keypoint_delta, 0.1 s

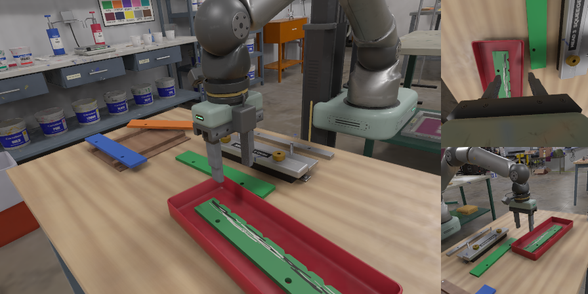R -1 247 419, 0 100 -1, 76 1 65, 59. Base. Camera 341, -4 44 90, 100 9 0

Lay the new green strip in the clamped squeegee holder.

R489501548502500498499500501 B500500500
